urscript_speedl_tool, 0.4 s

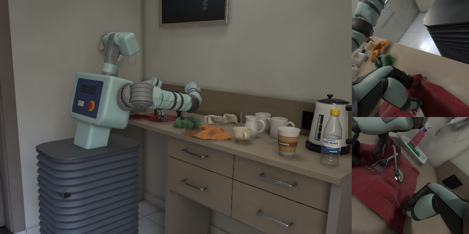R 31 401 2013, -2 100 2, -59 -3 81, 0, tips 13 34 104, 18 41 105, 4 37 105. L -101 399 1938, -9 98 16, -51 -18 84, 30, tips 13 -18 105, 18 -60 105, 3 -60 105. Base. Camera 1259, 0 20 98, 100 -2 0

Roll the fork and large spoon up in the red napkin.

speedl(in_tool([0.000, 0.000, 0.000, 0.00, 0.00, 0.00]), a=5) # right
rq_move(255) # right
set_thumb([0.000, 0.000, 0.000]) # right
set_index([0.000, 0.000, 0.000]) # right
set_middle([0.000, 0.000, 0.000]) # right
speedl(in_tool([0.000, 0.000, 0.000, 0.00, 0.00, 0.00]), a=5) # left
rq_move(203) # left
set_thumb([0.000, -0.014, 0.000]) # left
set_index([0.000, 0.017, 0.000]) # left
set_middle([0.000, 0.012, 0.000]) # left
set_base([0.000, 0.000, 0.000])
